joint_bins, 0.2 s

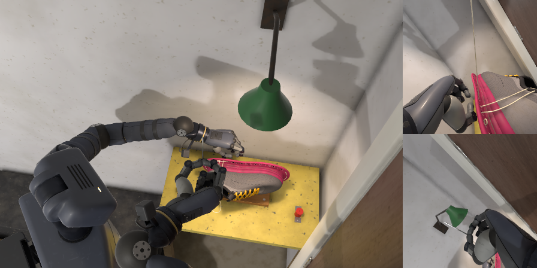R joints 125 43 -39 127 76 -101 151, 336 -98 773, 55 83 -10, 83 -55 -2, 0, tips 18 39 106, 20 50 108, 7 44 69, -10 41 62, -21 40 56. L joints 30 39 -32 101 65 -36 -13, 611 131 209, 38 -39 -84, -65 53 -54, 5, tips 17 -33 106, 18 -61 108, 6 -44 74, -10 -40 66, -22 -40 59. Torso joints 768. Base. Camera 119 -448 1487, 28 47 -83, 87 -50 1

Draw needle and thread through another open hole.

137 130 137 116 124 129 126 0 128 128 128 128 128 128 128 128 128 128 128 128 128 128 128 128 128 128 128 128 128 128 13 128 128 128 128 128 128 128 128 128 128 128 128 128 128 128 128 128 128 128
